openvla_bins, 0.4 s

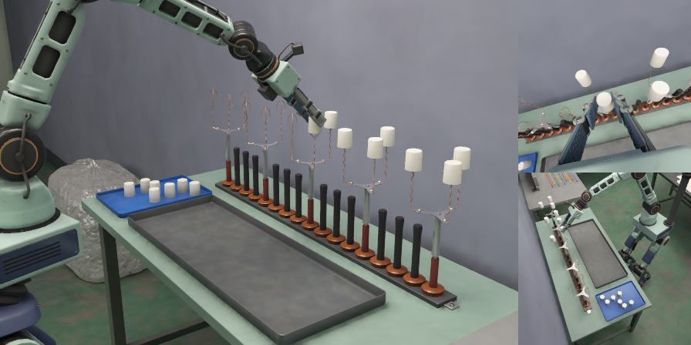R 131 -137 1531, 60 54 58, 54 26 -80, 32. Base. Camera 696, -2 -95 -32

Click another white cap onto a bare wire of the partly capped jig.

127 144 132 128 128 128 0 128 128 128
